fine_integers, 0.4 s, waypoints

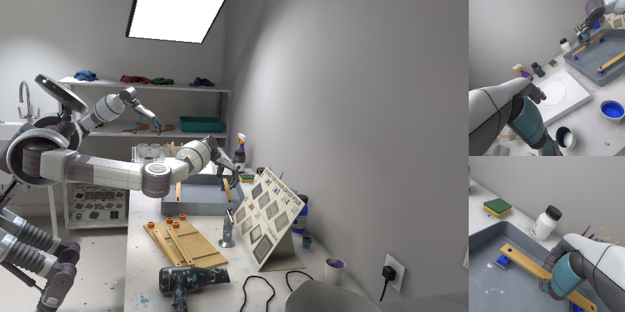R 951 -33 874, 1 -5 -100, 99 -12 1, 17, tips 23 37 153, 29 75 154, 7 75 154. L 564 463 1046, 0 1 -100, -99 17 0, 119, tips 21 14 152, 30 -130 154, 6 -130 154. Base. Camera 422 -1787 1560, 29 92 -27, 96 -28 8
95110,-3349,87441,23192,20564,-409,1738,2260,3709,15267,2923,7510,15374,660,7464,15367,56389,46344,104628,-20217,23976,32,11900,2139,1350,15194,2990,-12958,15360,577,-13009,15448,0,0,0

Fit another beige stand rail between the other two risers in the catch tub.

95123,-3348,85927,23133,20508,-361,254,2558,7123,13965,2900,5491,14580,700,6074,14734,56375,46337,104650,-20217,23976,31,11900,2137,1349,15194,2990,-12957,15361,575,-13009,15449,-1,7,1
